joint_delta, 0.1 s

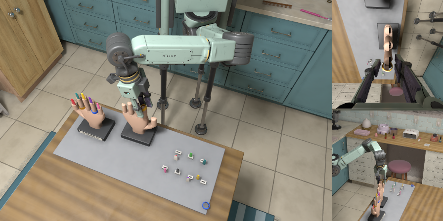R joints -17 119 77 94 66 109 32, 627 -242 195, 8 19 -98, -92 40 0, 36. Torso joints 619. Camera 1144 -201 919, -57 4 -82, 6 100 1

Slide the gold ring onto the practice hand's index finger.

R528524518477504530500500
